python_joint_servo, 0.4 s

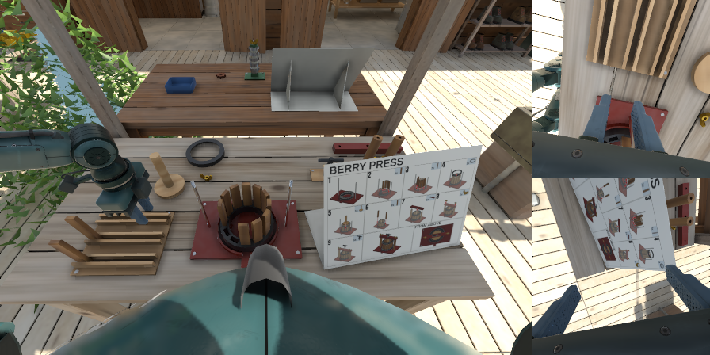R joints 132 103 -102 121 -89 100 -75, 337 -459 393, 35 1 -94, 93 7 35, 110. L joints 103 62 -124 115 86 -67 -38, 393 292 176, 0 0 -100, 100 1 0, 28. Torso joints 463. Base. Head 0 49. Camera 108 0 628, 66 0 -75, 0 -100 0
right.servo_j([2.303, 1.804, -1.788, 2.115, -1.558, 1.739, -1.317])
right.gripper.move(0.110)
left.servo_j([1.795, 1.090, -2.163, 2.008, 1.499, -1.172, -0.658])
left.gripper.move(0.028)
torso.move(0.463)
base.move(0.000, 0.000, 0.000)
head.move(0.000, 0.848)

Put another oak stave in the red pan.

right.servo_j([2.304, 1.802, -1.787, 2.115, -1.558, 1.741, -1.316])
left.servo_j([1.781, 1.306, -2.136, 1.858, 1.517, -1.211, -1.011])
